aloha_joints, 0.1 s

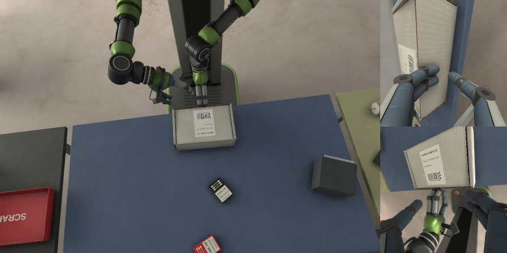R joints 3 -10 100 67 -89 88, 407 -75 176, 6 45 -89, -3 -89 -45, 78, tips 0 -48 146, 12 47 147, -12 47 147. L joints -51 -11 84 -7 -69 55, 377 6 44, 74 3 -67, -67 -2 -74, 15, tips 0 17 145, 12 -16 147, -12 -15 146. Torso joints 816. Base. Camera 868 18 1016, -37 -6 -92, 2 100 -8
[-0.888, -0.188, 1.462, -0.121, -1.198, 0.963, 0.12, 0.000, 0.017, 0.145, 0.012, -0.016, 0.147, -0.012, -0.015, 0.146, 0.058, -0.178, 1.743, 1.171, -1.558, 1.531, 0.62, 0.000, -0.048, 0.146, 0.012, 0.047, 0.147, -0.012, 0.047, 0.147, 0.816, 0.000, 0.000, 0.000]

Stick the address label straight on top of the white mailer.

[-0.825, -0.153, 1.430, -0.114, -1.192, 0.886, 0.12, 0.000, 0.016, 0.145, 0.012, -0.016, 0.147, -0.012, -0.015, 0.146, 0.205, -0.253, 1.877, 1.171, -1.588, 1.583, 0.63, 0.000, -0.049, 0.146, 0.012, 0.048, 0.147, -0.012, 0.048, 0.147, 0.816, 0.000, 0.000, 0.000]
